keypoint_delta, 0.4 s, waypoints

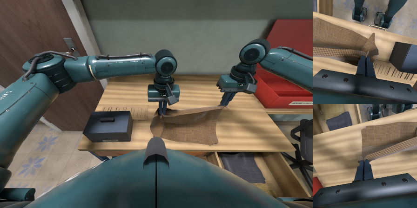R 292 353 318, 0 100 -8, -100 0 -1, 2. L 25 373 287, 0 100 -10, -100 0 0, 2. Base. Head 0 49. Camera 1295, 0 75 66, 100 0 0

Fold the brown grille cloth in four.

R500523527496501516505501516 L500519528504500510495500510 B500500500
